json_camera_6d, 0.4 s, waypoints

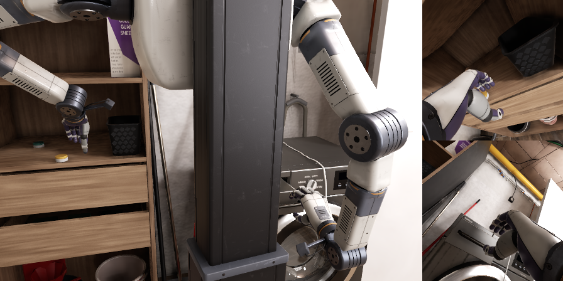R 258 201 956, -24 14 96, -10 -99 12, 40, tips 15 19 124, 21 74 125, 4 74 125, -13 74 122, -27 77 109. L -430 12 1058, -6 89 46, 39 45 -81, 60, tips 15 -10 124, 21 -84 125, 4 -84 125, -12 -85 122, -27 -83 111. Base. Camera 1263, 0 -97 -26
{"right": {"position": [0.258, 0.201, 0.956], "rotation": [-0.966, 0.063, -0.250, -0.095, -0.988, 0.120], "gripper": 0.040, "thumb": [0.015, 0.019, 0.124], "index": [0.021, 0.074, 0.125], "middle": [0.004, 0.074, 0.125], "ring": [-0.013, 0.074, 0.122], "little": [-0.027, 0.077, 0.109]}, "left": {"position": [-0.430, 0.012, 1.058], "rotation": [0.920, -0.133, 0.368, 0.387, 0.446, -0.807], "gripper": 0.060, "thumb": [0.015, -0.010, 0.124], "index": [0.021, -0.084, 0.125], "middle": [0.004, -0.084, 0.125], "ring": [-0.012, -0.085, 0.122], "little": [-0.027, -0.083, 0.111]}, "base": [0.000, 0.000, 0.000]}

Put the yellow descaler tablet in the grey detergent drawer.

{"right": {"position": [0.257, 0.201, 0.957], "rotation": [-0.966, 0.063, -0.250, -0.095, -0.988, 0.120], "gripper": 0.041, "thumb": [0.015, 0.020, 0.124], "index": [0.021, 0.074, 0.125], "middle": [0.004, 0.075, 0.125], "ring": [-0.013, 0.074, 0.122], "little": [-0.027, 0.077, 0.109]}, "left": {"position": [-0.526, 0.021, 1.077], "rotation": [0.925, -0.099, 0.368, 0.352, 0.589, -0.727], "gripper": 0.060, "thumb": [0.015, -0.009, 0.124], "index": [0.021, -0.084, 0.125], "middle": [0.004, -0.084, 0.125], "ring": [-0.012, -0.085, 0.122], "little": [-0.028, -0.087, 0.109]}, "base": [0.000, 0.000, 0.000]}
